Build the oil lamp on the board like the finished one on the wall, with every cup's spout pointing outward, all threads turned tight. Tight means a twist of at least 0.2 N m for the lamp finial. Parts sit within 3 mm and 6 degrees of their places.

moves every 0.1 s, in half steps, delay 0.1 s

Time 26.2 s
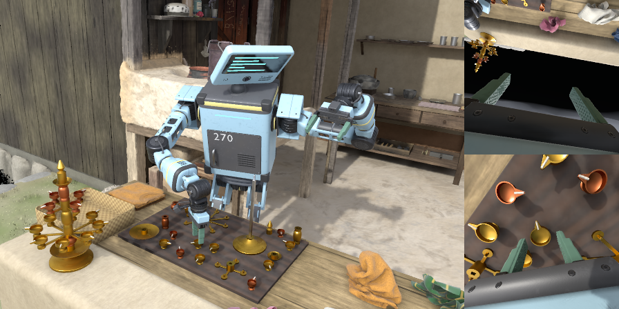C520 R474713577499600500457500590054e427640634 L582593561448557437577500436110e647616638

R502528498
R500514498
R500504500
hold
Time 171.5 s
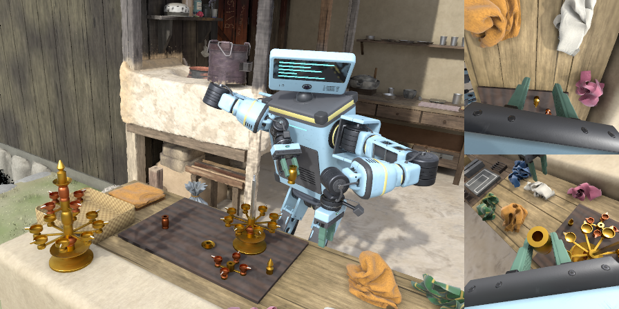C520 R564642589522568430404500470033e486583657 L583669511500600500433500425043e656609532

R436444488
R413472484
R399490480
R395496481
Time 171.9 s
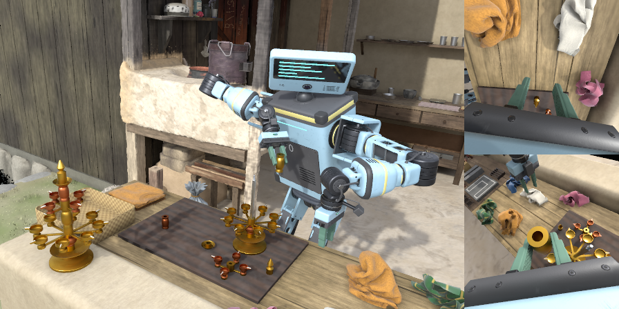C520 R548632586522568430404500470033e481575671 L583669511500600500433500425043e656609532

R405502483
R422506487
R451508492
R477508495
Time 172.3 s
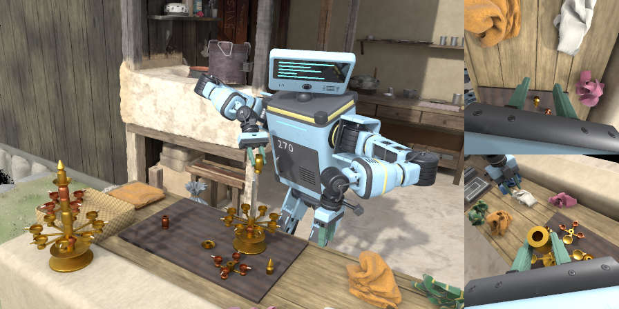C520 R529632583522568430404500471033e474578682 L583669511500600500433500425043e656609532

R494504499
hold
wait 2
R500500500
R500506500500498502500
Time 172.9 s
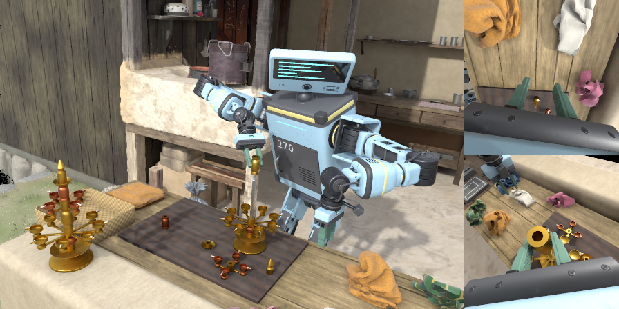C520 R527633583522568430404500471033e474579683 L583669511500600500433500425043e656609532

R500510500
R500510500
R500510502
R500510502
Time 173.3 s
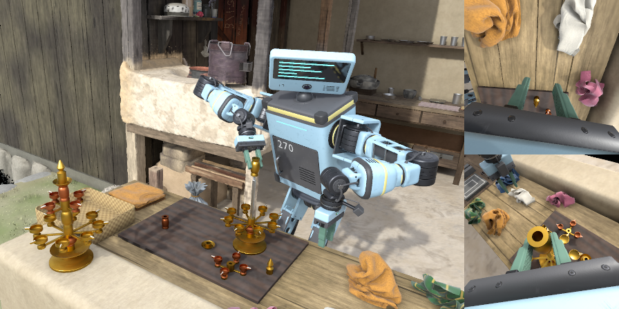C520 R527635582522568430405499470033e473580683 L583669511500600500433500425043e656609532

R500508500
R500508500
R500510502
R500510502
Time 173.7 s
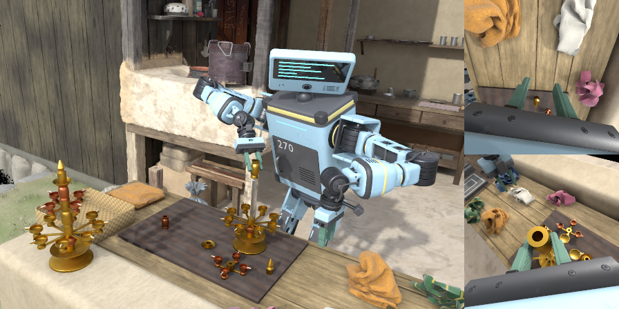C520 R527638583522568430405499470033e473581682 L583669511500600500433500425043e656609532

R500510500
R500510500
R500508500
R500508502
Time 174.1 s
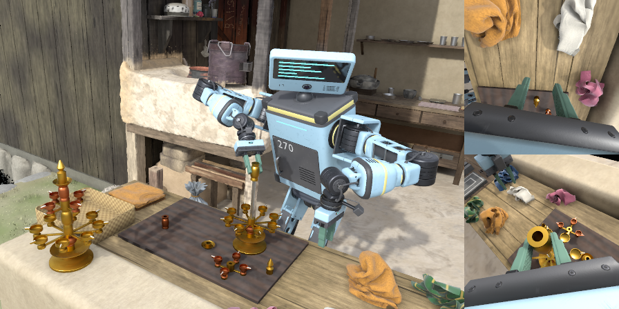C520 R527640583522568430405499470033e472583681 L583669511500600500433500425043e656609532

R500508502
hold
hold
hold
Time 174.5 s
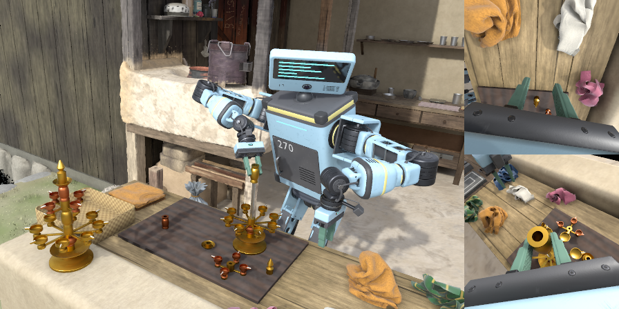C520 R527642583522568430405499470033e472585681 L583669511500600500433500425043e656609532

R500510500
R500528500
R500556500
R500580500
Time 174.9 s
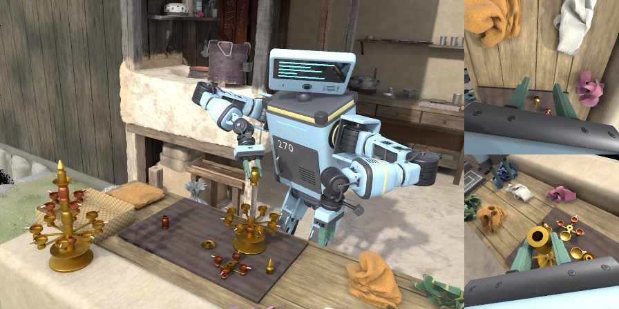C520 R527647582522568430405499470033e472587680 L583669511500600500433500425043e656609532

R500594500
R500594500498502498500
R500594502
R500590502
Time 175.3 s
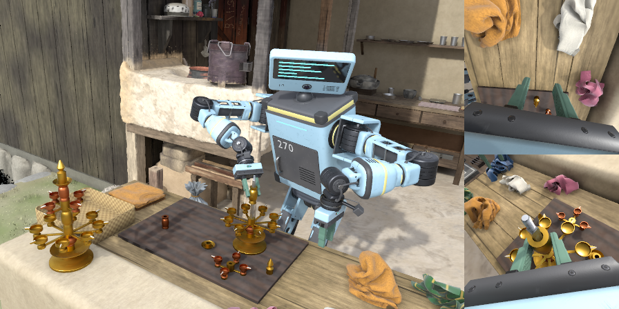C520 R527668583521568430404500471033e469603677 L583669511500600500433500425043e656609532

R500568502
R500544500
R500524500
R500510502
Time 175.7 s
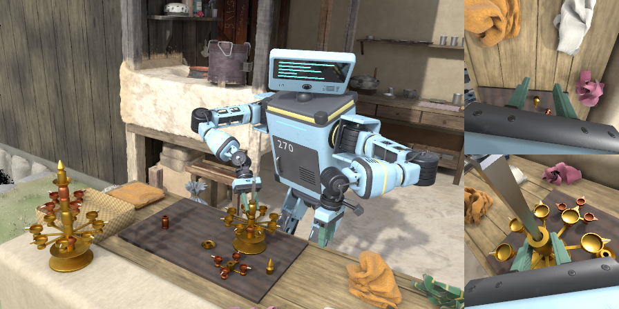C520 R527681583521568430404500471032e469617677 L583669511500600500433500425043e656609532

hold
R500500500
R500500500
hold
R500502500500500500514
hold
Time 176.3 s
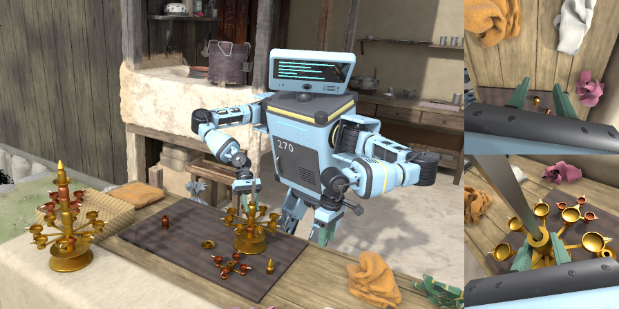C520 R527682583521568430404500471032e469618677 L583669511500600500433500425043e656609532

R500500500
hold
hold
R497492506
R494482517
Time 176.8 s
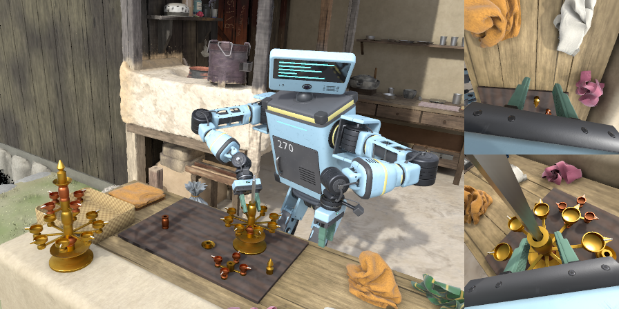C520 R527682583521568430404500471046e469618677 L583669511500600500433500425043e656609532

R490458531
R487434544
R489414544
R493408541
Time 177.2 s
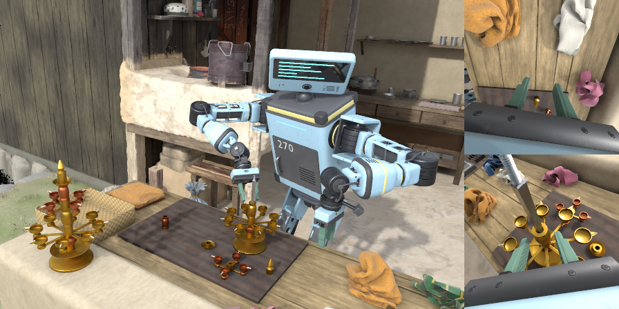C520 R525671590521568429404500471046e467610683 L583669511500600500433500425043e656609532

R496420549
R503442558
R522468550
R546490531
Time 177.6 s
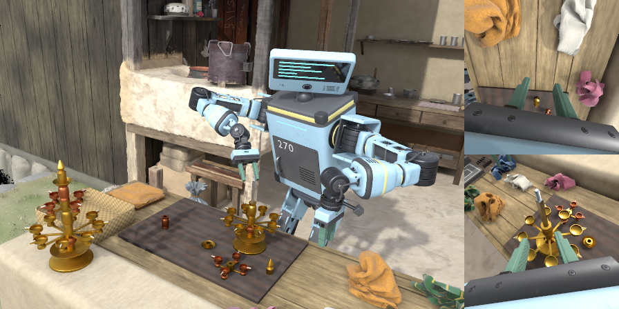C520 R525655602521567429404500471046e466596695 L583669511500600500433500425043e656609532

R570502499
R583510474
R571530467
R545548472
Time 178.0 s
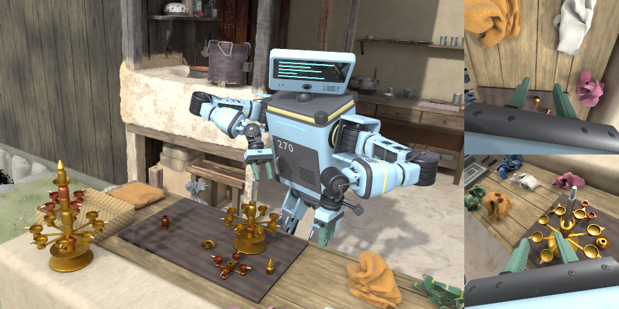C520 R541656600521568430404500470046e467599684 L583669511500600500433500425043e656609532

R520542483500500500500
R505528495
R500514500
R500504500
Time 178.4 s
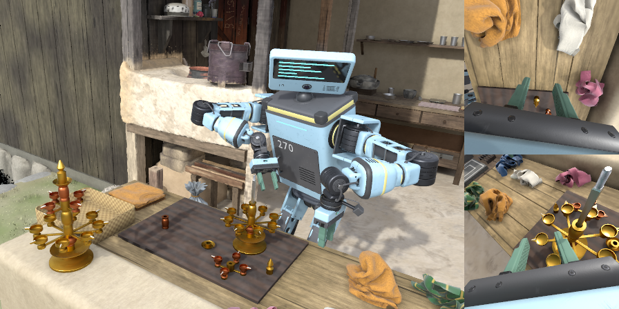C520 R545664597521568430404500471046e470607675 L582669511500600500433500425043e656609532

hold
hold
B501502505
B504506517
B508512534
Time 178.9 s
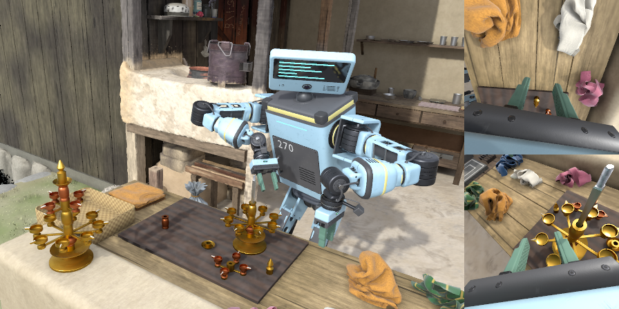C520 R545664597522568430405500470046e470608674 L583669511500600500434500425043e657609532

B512517550
B514521559
B514522561
B512521557
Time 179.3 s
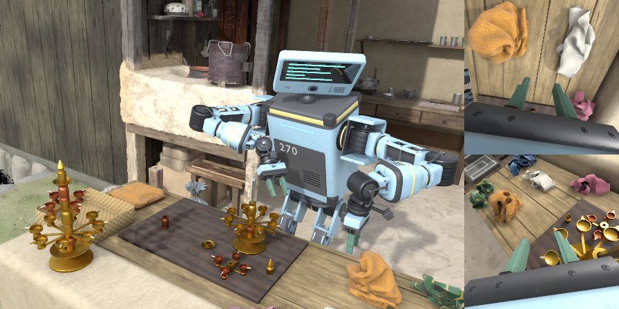C520 R556664582531568433410500457046e471608648 L606669503500600500445500417043e676609534

B510517548
B507511534
B504505516
hold
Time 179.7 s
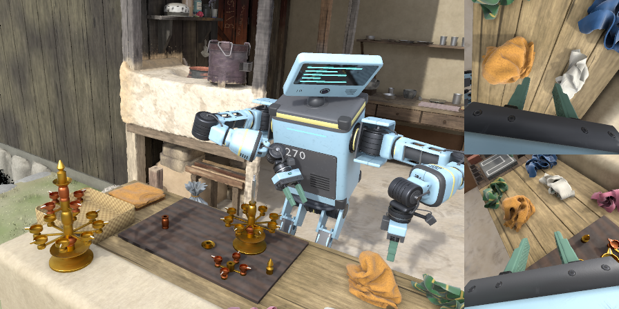C520 R571664568541568439417499444046e477608621 L632669497500600500458500409043e696609539

hold
hold
hold
hold
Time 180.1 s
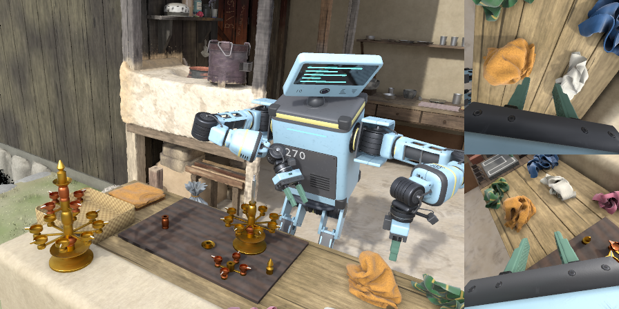C520 R571664568541568439417500444046e477608621 L632669497500600500458500409043e696609539

hold
hold
R500498500502500502492
R500496500507500505500
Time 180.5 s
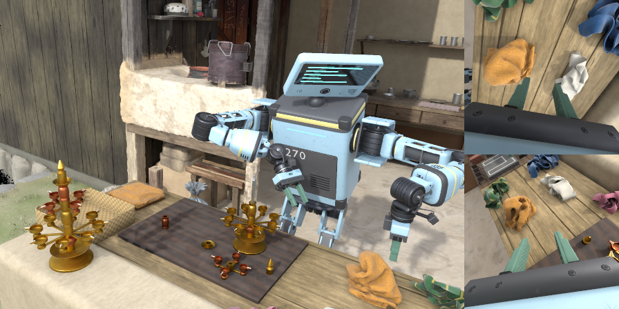C520 R571664568541568439417500444046e477608621 L632669497500600500458500409043e696609539

R498490502513500510500
R497486504522500515500
R497482504527500519500
R497480506531500520500
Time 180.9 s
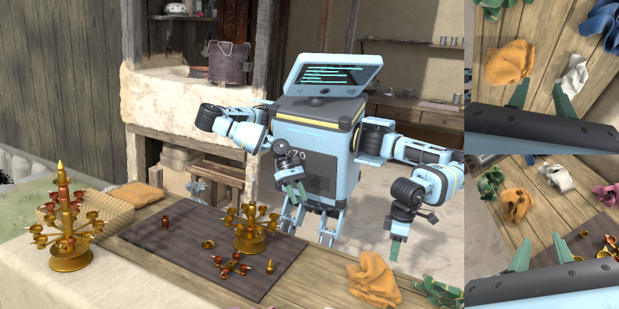C520 R570662569534578448417499444038e480597618 L632669497500600500458500409043e696609539

R495478509531500522500
R495476509531502520500
R493478505528506519500
R490482501524510515500
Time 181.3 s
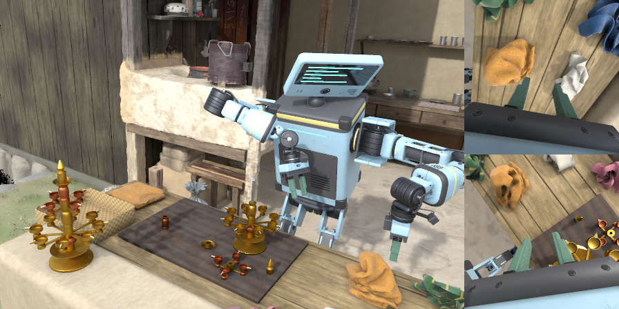C520 R569657570521592468417499445038e490581615 L632669497500600500458500409043e696609539

R489488493517520510500
R486494486509530505500
R484496482504534501500
R482498482502536500500
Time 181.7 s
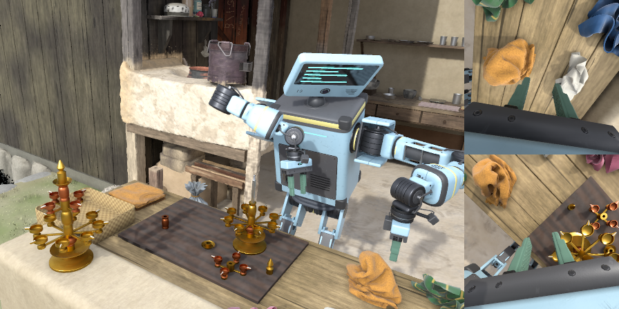C520 R566654568510596476408500460038e495577613 L632669497500600500458500409043e696609539

R479498480502538502500e512486499
R481498480502538502500e514486498
R483496480500536500500e514488498
R484498482500536500500
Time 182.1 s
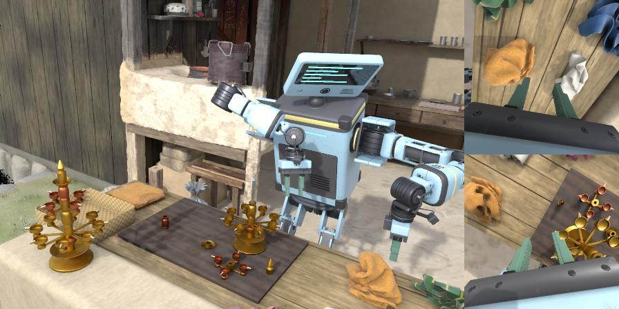C520 R562654564503597475401500488038e497575613 L632669497500600500458500409043e696609539

R481498480502538500500
R481498480502538500500
R482498482502536500500
R484496482502536500500
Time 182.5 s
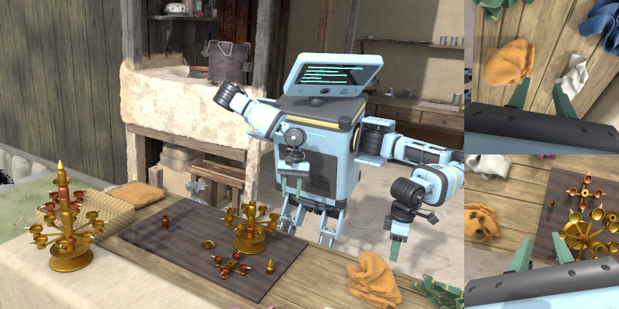C520 R558653560496597477401500516038e499574612 L632669497500600500458500409043e696609539

R484498482502538500500e514492496
R482498482502538500500e514492496
R482496482502536500500e511498495
R484498482502536500500e511498495
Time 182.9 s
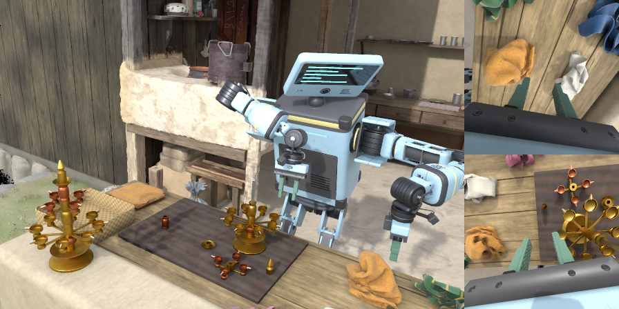C520 R554652556491598480410500544038e502573611 L632669497500600500458500409043e696609539

R484500482502536500500e511502493
R484496482500536500500e509500495
R484498482502538500500e513498494
R484498482502538498500
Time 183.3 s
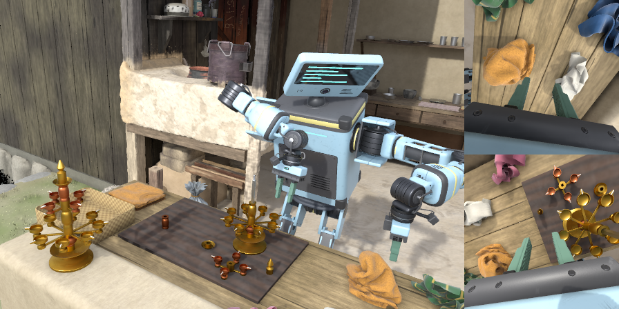C520 R550652552486598485426500567038e504573609 L632669497500600500458500409043e696609539

R484498482500536498500
R484496482500536500500
R484496484502538500500
R486498484502538498500
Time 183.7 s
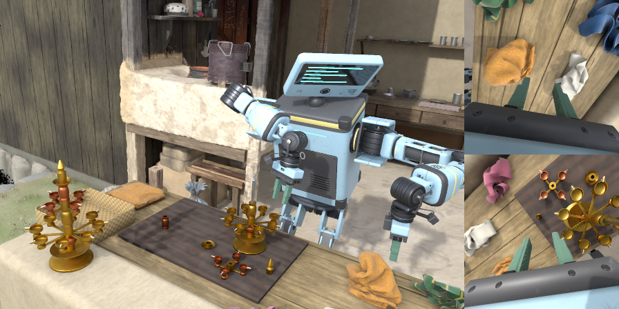C520 R547651548483598490448500585038e507574608 L632669497500600500458500409043e696609539

R484498482500536498500e509502495
R484498482500536498500e515500492
R486496482500536498500
R486498482500536498500
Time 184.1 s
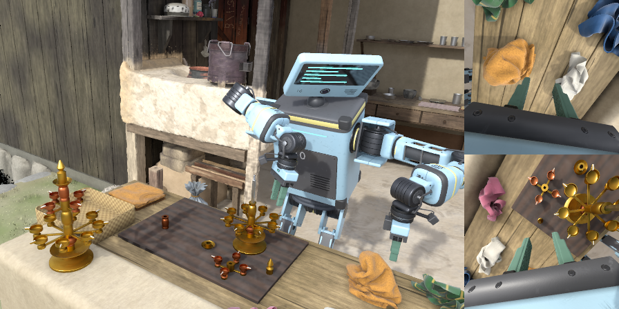C520 R543651544483598495474500597038e509574606 L632669497500600500458500409043e696609539

R484498482500538498500
R484498482500538498500
R486498484500536498500
R486498484500536498500e513506490
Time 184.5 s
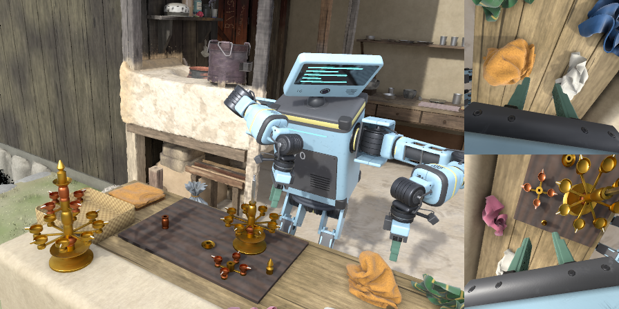C520 R540650540484599500503501600038e510577604 L632669497500600500458500409043e696609539

R486498484500536498500e513504492
R486498484500538498500e509508493
R485504490500538500500e509510491
R483508494500536500500e505508493
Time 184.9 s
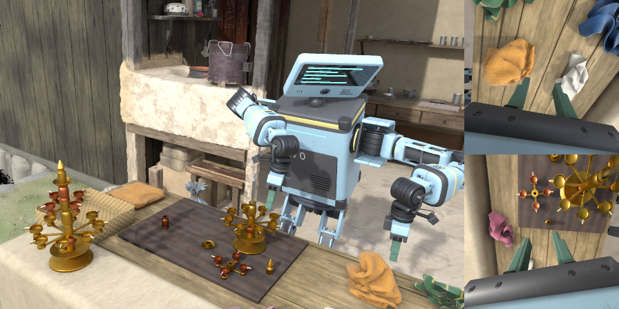C520 R537650537486599504532500595038e513578603 L632669497500600500458500409043e696610539

R484512498500536500500
R484522504500536500500
R482518504500536500500
R482516504500538500500
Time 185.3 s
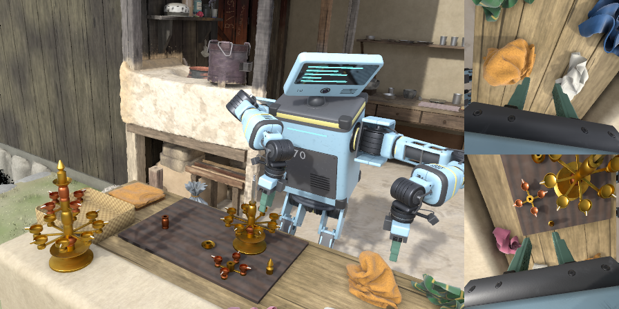C520 R533653537488599508556500583038e513581602 L632669497500600500458500409043e696609539

R483518506500538500500
R485518506500536500500e498502498
R484518504500536500500e492506501
R484516504500538500500e482520498
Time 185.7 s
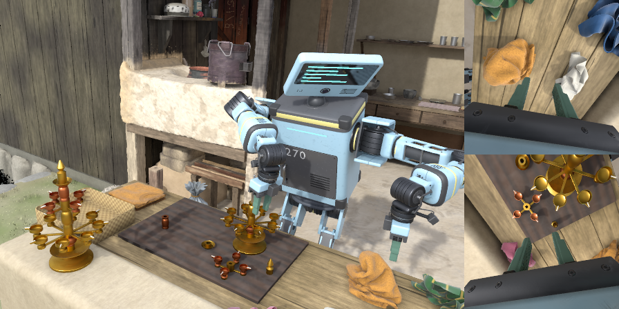C520 R529657538490599511578500563038e511582602 L632669497500600500458500409043e696609539

R484518504500538500500e480522500
R484516502500536500500e488512501
R484520504500536500500
R484518504500538500500
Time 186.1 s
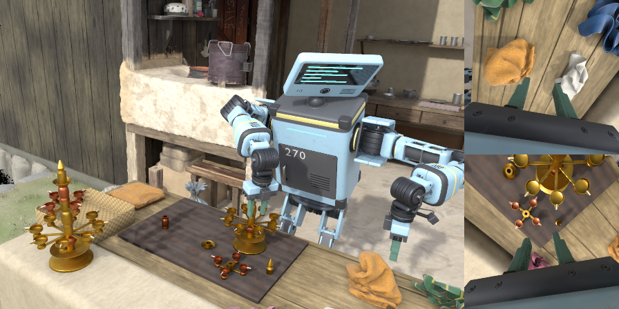C520 R526662539494599514592500538038e507586602 L632669497500600500458500409043e696609539

R484514504500536500500
R485518506502534500500e482520502
R490510503500522500500e484516502
hold
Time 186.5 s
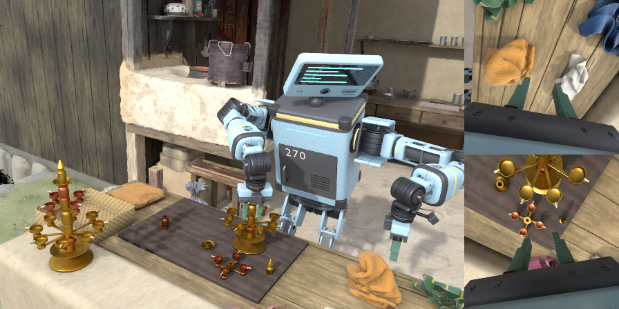C520 R522665540498599515599500513038e504589602 L632669497500600500458500409043e696609539

R500500500
hold
hold
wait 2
R498500500
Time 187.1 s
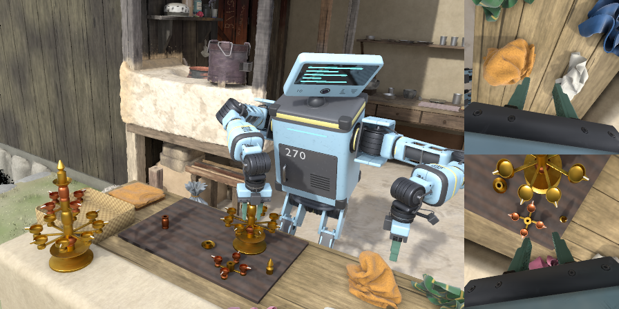C520 R522665540498599515599500512038e503589603 L632669497500600500458500409043e696609539

hold
hold
hold
R494508503502516500500
R488516503502532500500
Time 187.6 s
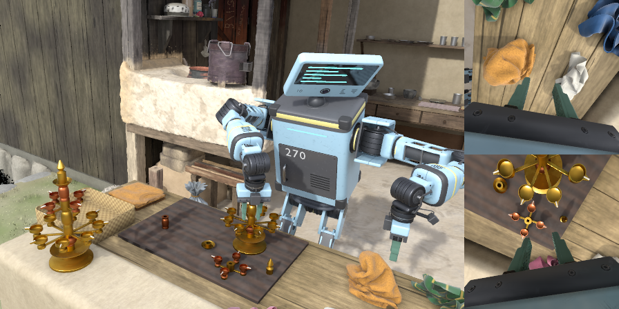C520 R522665540498599515599500510038e503589603 L632669497500600500458500409043e696609539

R484518504500538500500
R482518504500538500500
R484518504500536500500
R484518502500536500500e481518506
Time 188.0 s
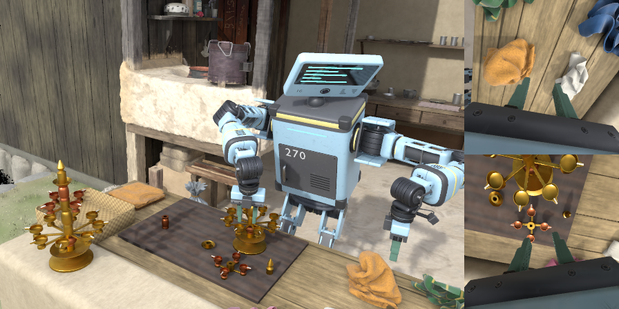C520 R518669541503599515598500482038e500591604 L632669497500600500458500409043e696609539

R486518502500538500500
R484518502500538500500
R484516504500536500500
R484518504500536500500
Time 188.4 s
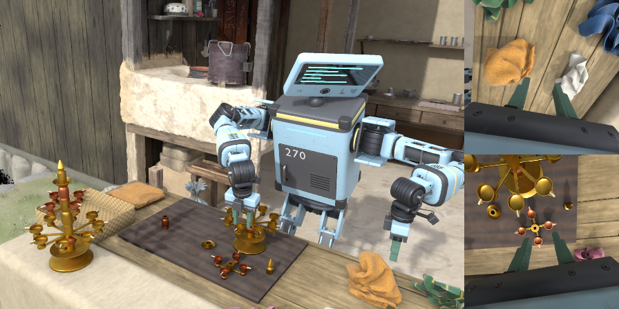C520 R515673542507599514589500454038e497594605 L632669497500600500458500409043e696609539

R484518502500538500500
R484518502500538500500e481516508
R484518502500536500500
R484518502500536500500
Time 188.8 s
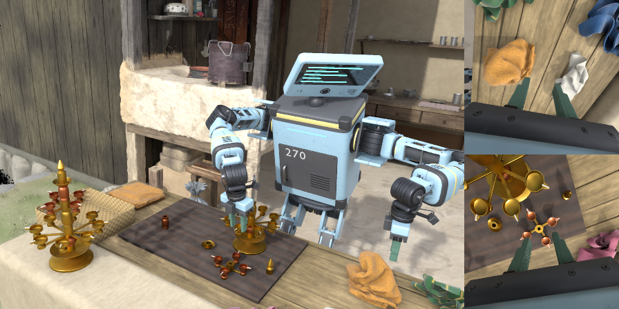C520 R512677542511599511572500431038e493597607 L632669497500600500458500409043e696609539

R484518504500536500500
R484518504500536500500
R484518502500538500500
R484518502500538498500
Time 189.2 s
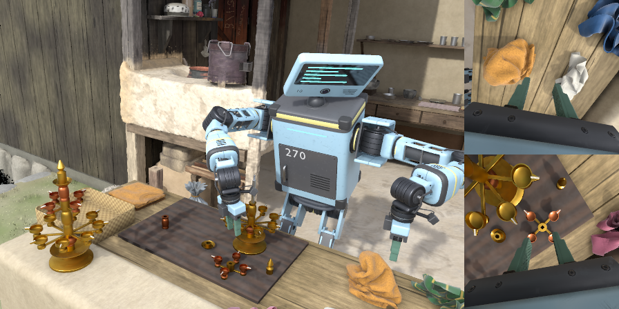C520 R508681543513599508550500414038e490599609 L632669497500600500458500409043e696609539

R482518502500536498500e481516512
R482518502500536500500e483516510
R484518502500538500500
R484518502500538500500
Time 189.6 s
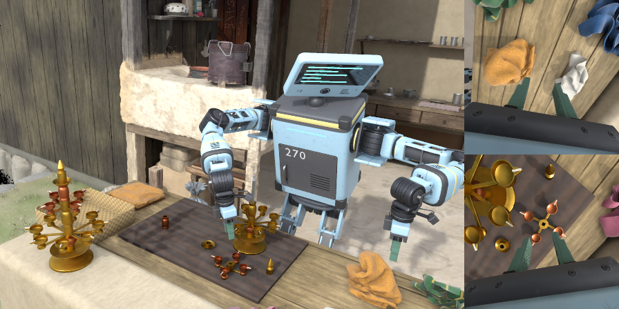C520 R504685543516599504523500403038e486602611 L632669497500600500458500409043e696609539

R484516500500536500500
R482518502500536500500
R482520502500538500500e484516514
R484518502500536498500
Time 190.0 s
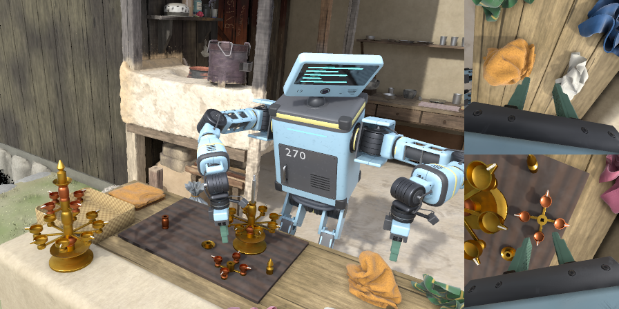C520 R501689544516599499495500400038e484603614 L632669497500600500458500409043e696609539

R488516501499530492500
R494516503496526486500
R502516502493520479500
R508514501492512471500
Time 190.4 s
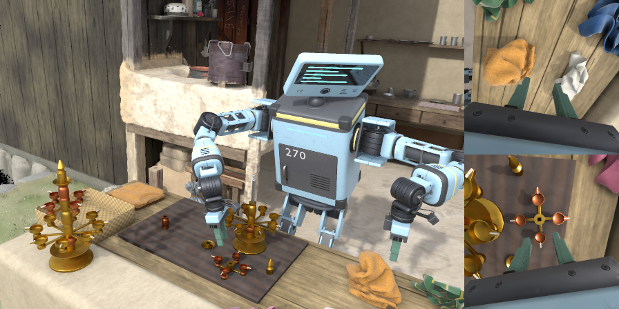C520 R499693544523597493472500404038e480607617 L632669497500600500458500409043e696609539

R510514501490510467500
R510514501488510465500
R510512503488508465500
R510512503488508465500
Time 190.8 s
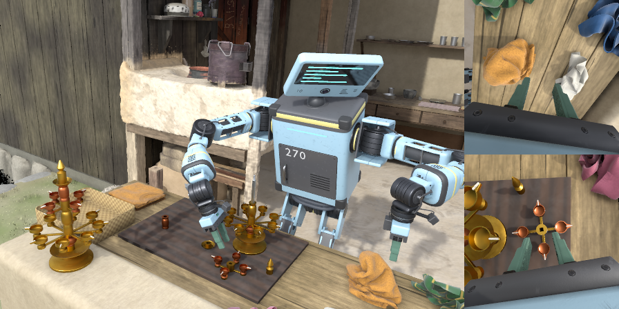C520 R501696545545587483465500406038e474616624 L632669497500600500458500409043e696609539

R510514501486510465500e487548528
R510520501486508469500e493550523
R506534499491506477500
R504548501494504485500
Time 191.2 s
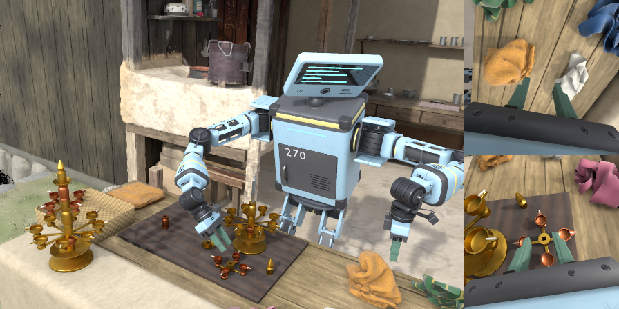C520 R503700545563572471459499409038e472627630 L632669497500600500458500409043e696609539

R504538500e511544505
R502524500e508528503
R500512500
hold
